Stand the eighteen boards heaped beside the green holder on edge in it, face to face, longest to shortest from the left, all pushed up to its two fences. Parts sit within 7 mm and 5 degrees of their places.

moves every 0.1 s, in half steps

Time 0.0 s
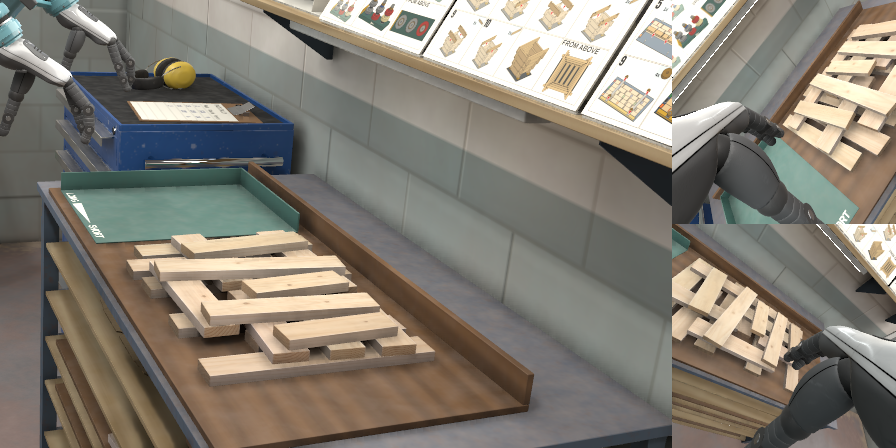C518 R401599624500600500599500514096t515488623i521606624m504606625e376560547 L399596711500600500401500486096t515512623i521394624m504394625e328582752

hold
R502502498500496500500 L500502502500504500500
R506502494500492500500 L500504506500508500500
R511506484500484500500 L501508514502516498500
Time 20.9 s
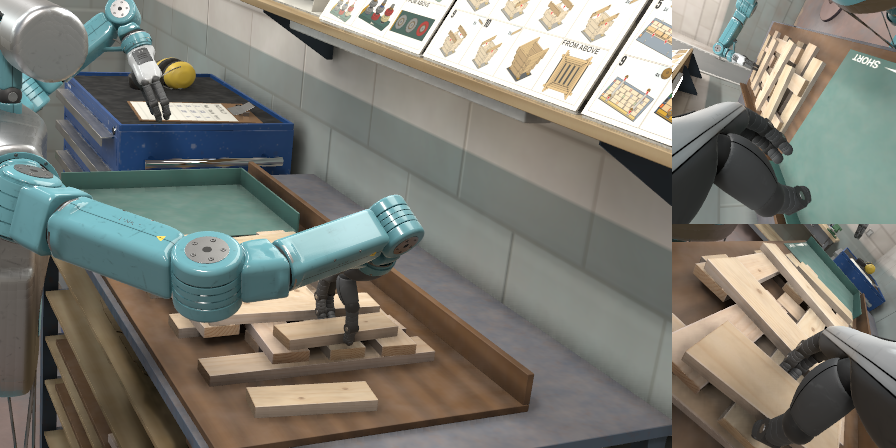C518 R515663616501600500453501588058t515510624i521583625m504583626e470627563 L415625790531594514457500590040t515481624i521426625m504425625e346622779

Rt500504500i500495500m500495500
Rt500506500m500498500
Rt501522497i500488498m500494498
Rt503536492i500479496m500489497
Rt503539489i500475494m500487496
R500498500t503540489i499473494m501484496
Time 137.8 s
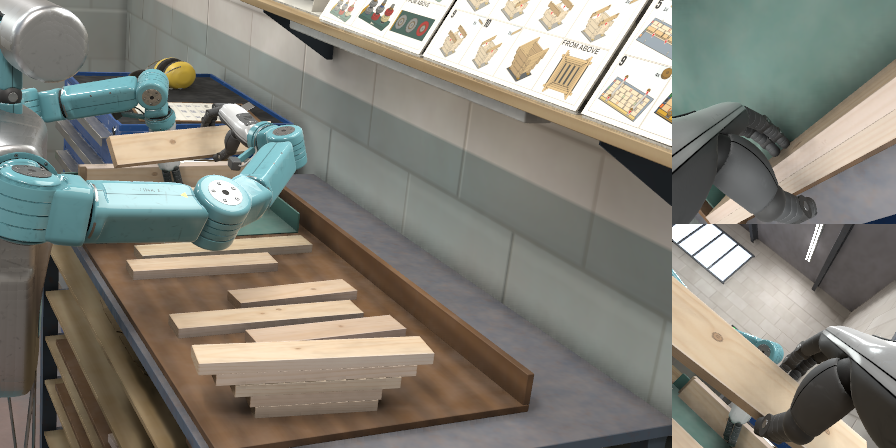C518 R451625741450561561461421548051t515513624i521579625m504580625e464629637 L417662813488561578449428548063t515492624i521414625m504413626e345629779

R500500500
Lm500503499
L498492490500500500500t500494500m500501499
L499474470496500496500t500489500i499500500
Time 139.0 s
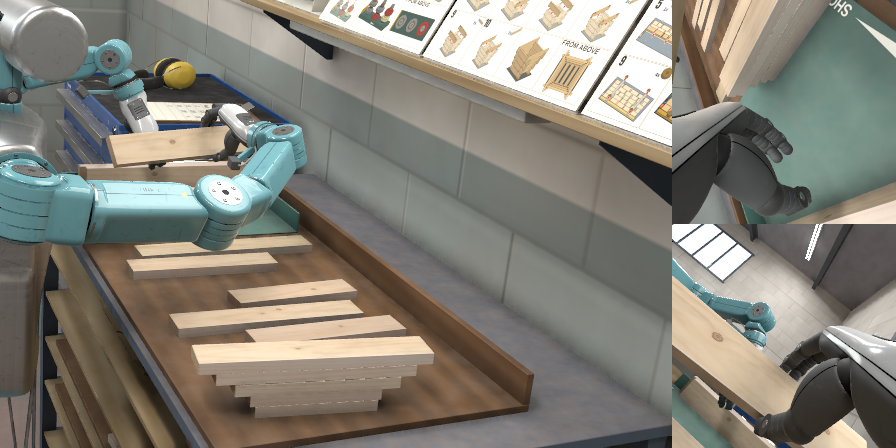C518 R451625741451562561461421548051t515513624i521579625m504580625e464629637 L411647786511586549436468570041t515481624i521425625m504425625e326617776

L492466442467502477500t500499500i500501500m500501500
L498464442467502477500t500496500i500504500m500501500
L506462442467504477500t500502500i500499500
L514458444469504477500t500502500i500499500
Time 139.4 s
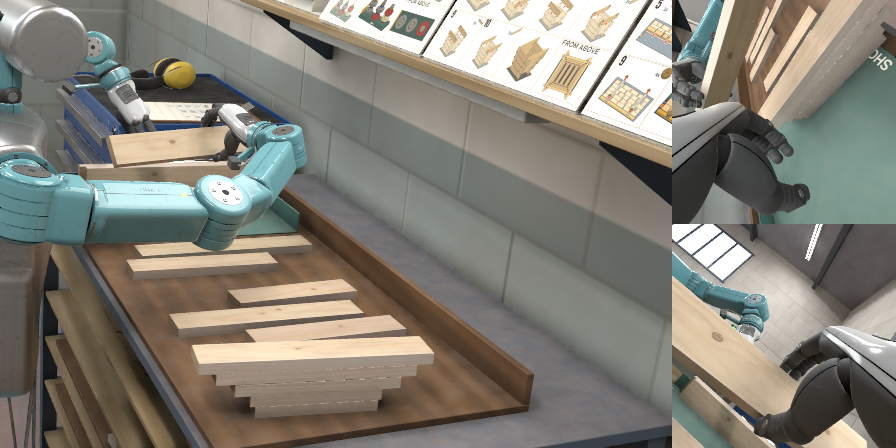C518 R451625741451562561461421548051t515513624i521579625m504580625e464629637 L412640773527592528434496575037t515479624i521427625m504426625e317610771

L524456445469502477500
L532454445469502477500
L538452447469504477500
L542450448467504477500
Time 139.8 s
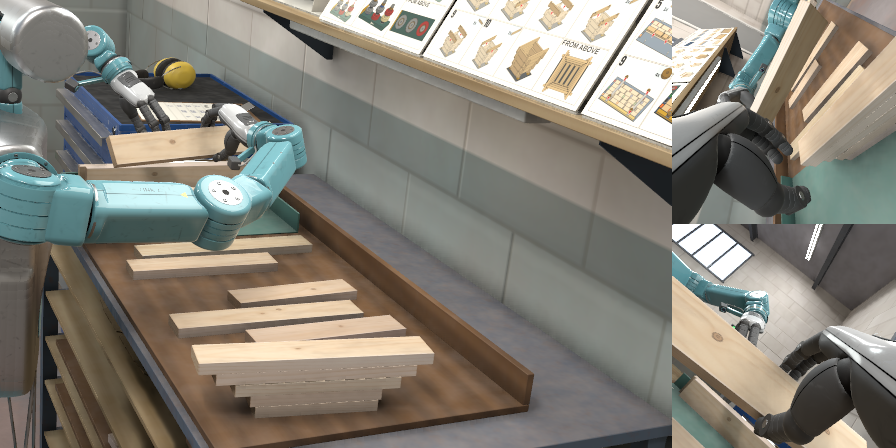C518 R451625741451562561461421548051t515513624i521579625m504580625e464629637 L419630760543590507438524574040t515481624i521426625m504426625e318611772

L546448448467502477500
L548448446469502477500
L546450446471504477500
L542454448471504479500
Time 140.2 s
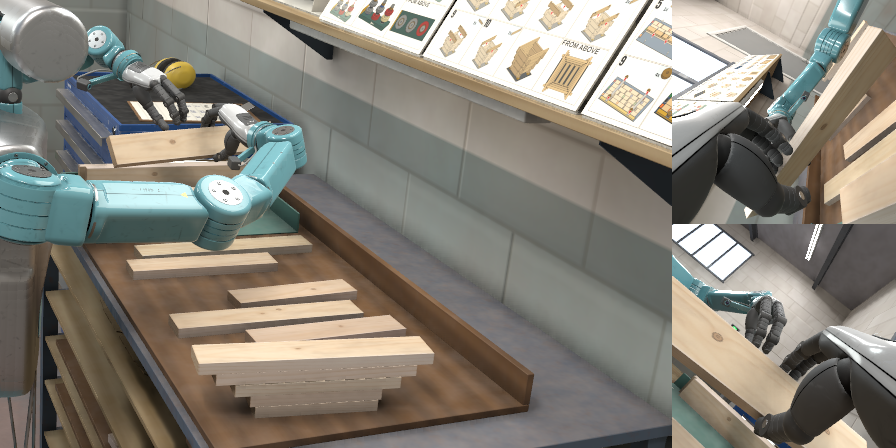C518 R451625741451562561461421548051t515513624i521579625m504580625e464628637 L430618748557581486445550567040t515481624i521426625m504426625e324615774

L534462455475502481500
L523474469482500487500
L513486482490500492500
L504494492
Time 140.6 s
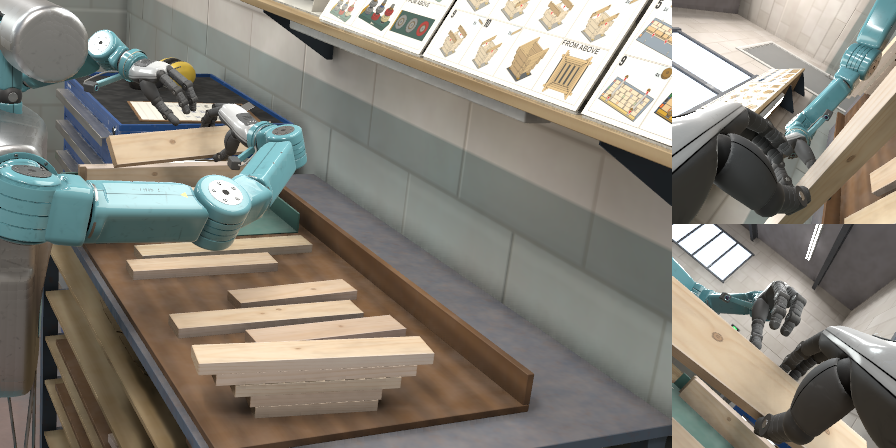C518 R451625741451562561461421548051t515513624i521579625m504580625e464628637 L434613742563574477450562561040t515481624i521426625m504426625e327617776

hold
hold
L504508496500502500500t500498500i500502500m500502500
Rt503540488i500474494m500485497 L508520490t500496500i500505500m500504500
L517536481502504500500t500496500m500504500
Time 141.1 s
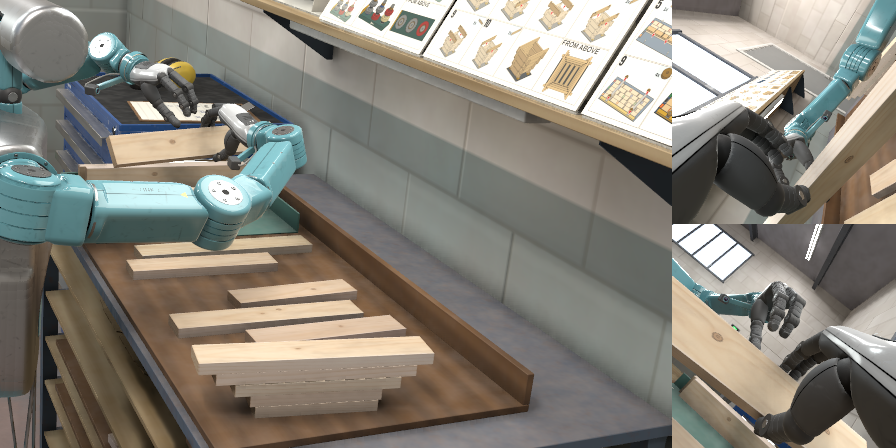C518 R451625741451562561461421548051t515513624i521579625m504580625e464629637 L435615741563574476451562561036t515479624i521428625m504428625e328618776

L521544475502504498500t500496500i500505500m500504500
L517538479502502498500t500497500i500504500m500504500
L511526486502502498500t500497500i500504500m500504500
L504512492t500497500i500505500m500504500
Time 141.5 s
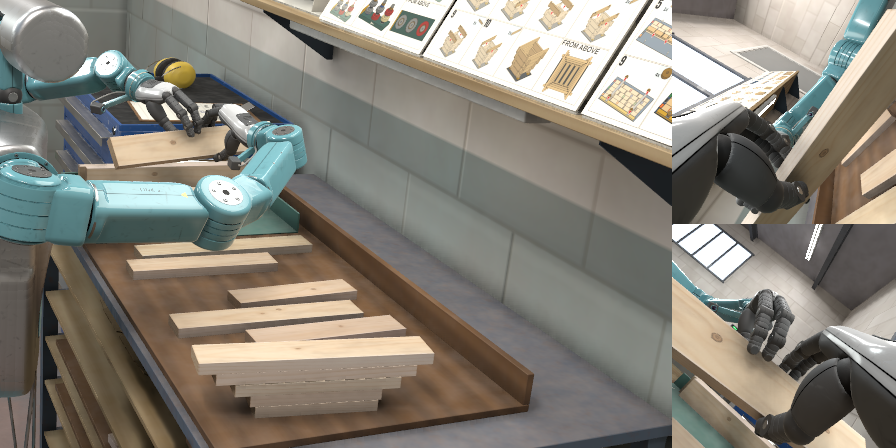C518 R451625741451562561461421548051t514513624i521579625m504580625e464629637 L438623737563574476453561563027t515475624i521434625m504433625e331620777

L502504496t500497500i500505500m500504500
Lt500496500i500505500m500504500
Lt500496500i500505500m500504500
Lt500496500i500505500m500504500
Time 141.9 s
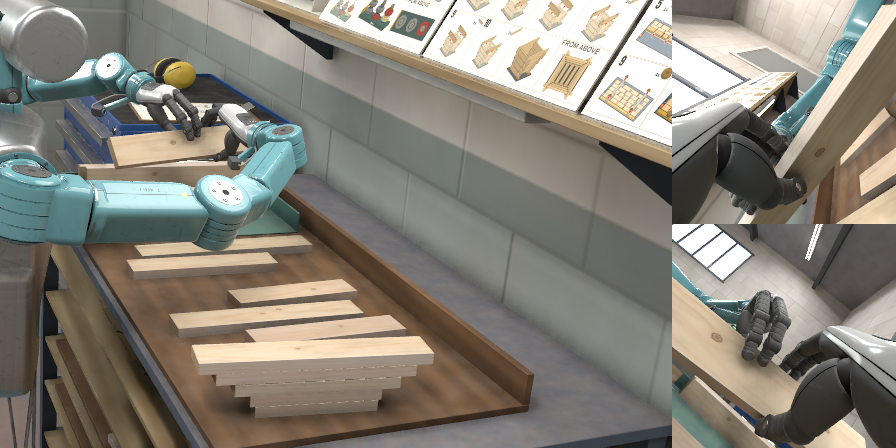C518 R451625741451562561461421548051t514513624i521579625m504580625e464628637 L439623736563574476453561564018t515471624i521440625m504437625e331621777

Lt500496500i500505500m500504500
Lt500501500i500500499m500504500
Li500499499m500505500
Lt500498500i500501500m500499500
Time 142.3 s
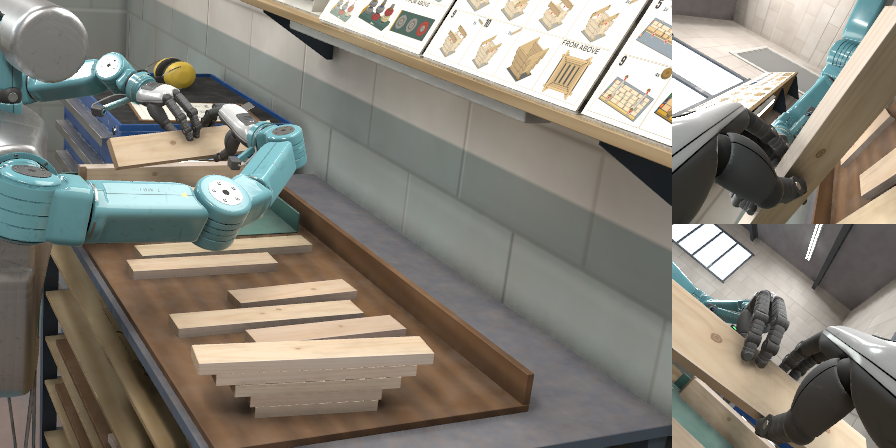C518 R451625741451562561461421548051t514513624i521579625m504580625e464629637 L439623736563574476453561564016t515472625i521441625m504442625e331621777

Rt502521497i500487498m500492499 Lt500490498i500506499m500501499
Rt501500500i500499500m500499500 Lt501484496i500511497m500502498
R500498498t500499500i500501500m500501500e504490498 Lt501482494i499513495m501506497
R502498498t500499500i500502500m500502500e504488496
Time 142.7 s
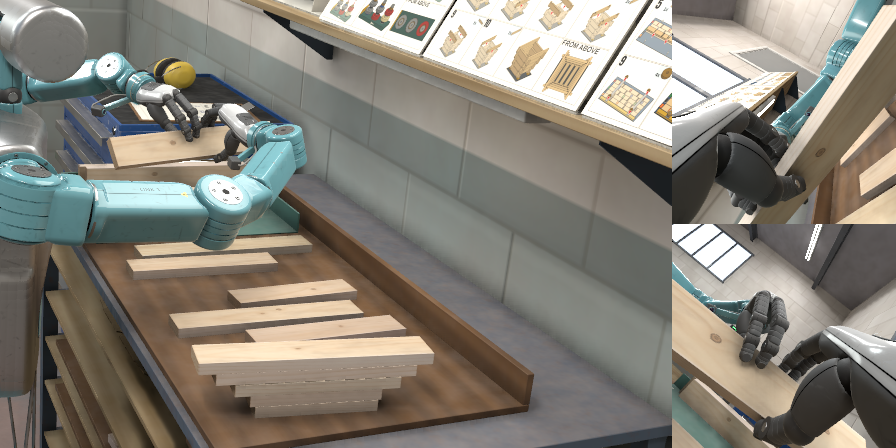C518 R451625741451562561461421548055t514510624i521580626m504581626e464628636 L439623736563574476453561564012t516469624i522442625m504441625e331621777

R508492492t500499500i500502500m500503500e506486494
R519482485t500499500i500503500m500503500e510486488 Lt502483495
R525472477t500493500i500508500m500508500e511488486 L500500502
R527472473t501494500e511494486 L498502506502500502500
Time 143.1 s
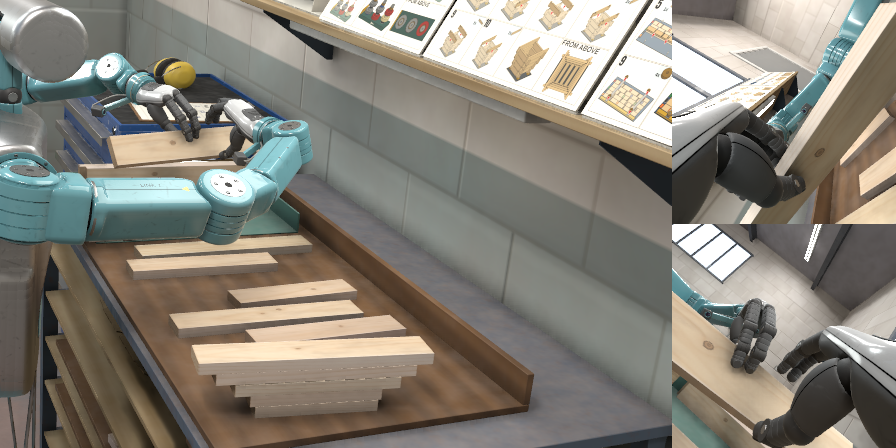C518 R454622738451562561461421548062t514508624i522584626m504585626e466625634 L439623736563574476453561564012t515469624i521442625m505442625e331621777

R521482479498500498500t501496500i500504500m500503500e506498488 L493510524506502504500
R511502486494502496500t501500500e506502490 L486524548512504508500
R504522490486504491500e506502488 L479536569518506511500
R503538486478506487500e513494482 L475544585522508513500
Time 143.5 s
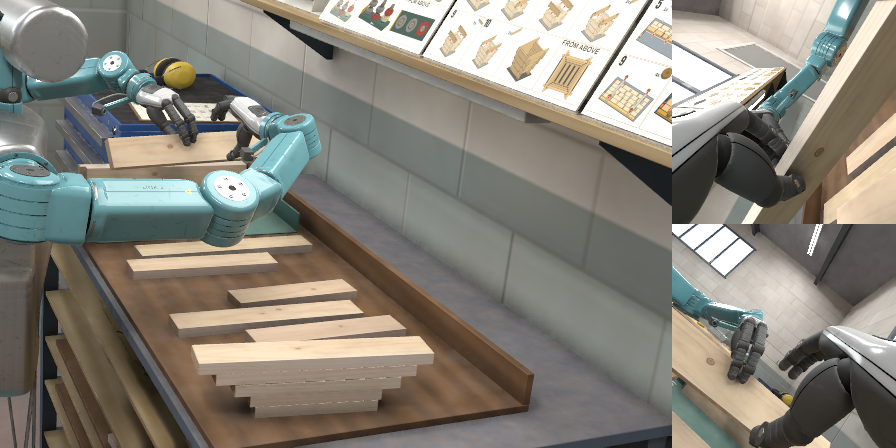C518 R457621735454566559460425553069t515504624i522589626m504588626e467625632 L436628746559579480452553569012t515469624i521442625m505442625e329620776

R505548482473508483500e515488477 L473548593523508515500
R505554482469508479500 L472552595525508517500
R505554482467508479500 L472552595527510517500
R503556482467508479500 L472552595525510517500
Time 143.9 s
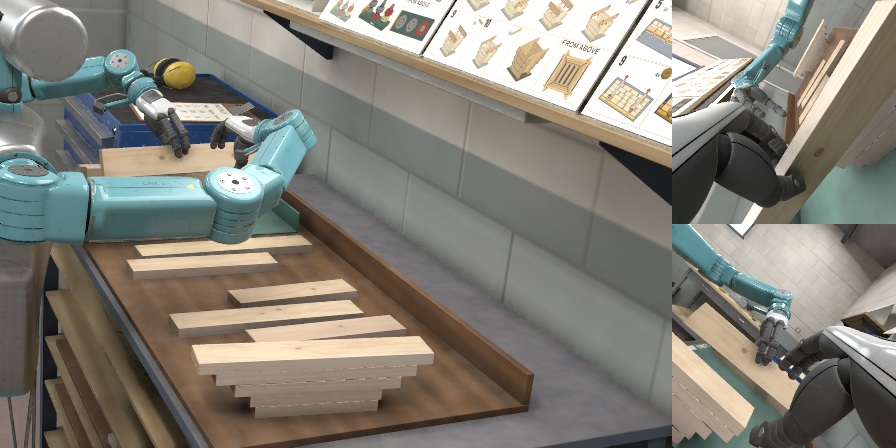C518 R458633730467583545454445570069t515505624i522589626m504588626e470622627 L430639766549587491452535581012t515469624i521442625m505442625e330621777

R505558480469508479500 L472552595525508517500e524508507
R505558480469508479500 L473552593525508517500
R505556482467508479500e498466502 L473550593527508517500
R505556484467508479500e494464506 L473550591525508517500
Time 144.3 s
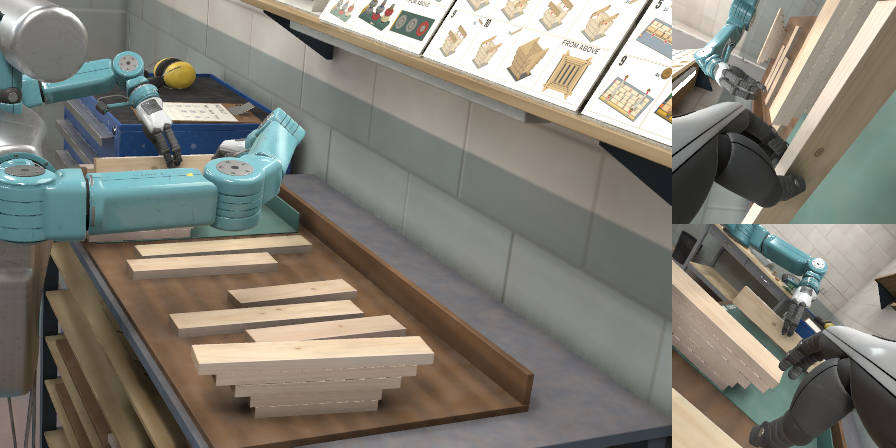C518 R460646726483595525452470583069t515505624i522589626m504588626e471616626 L423651787538592505455514588012t515469624i521442625m505442625e335623778

R505556484469508481500e492468510 L477540577521506515500
R503554484471508481500e491478514 L486528554516504511500
R503546486475508483500e491484516 L493516530510502506500
R502532490482506487500e494490512
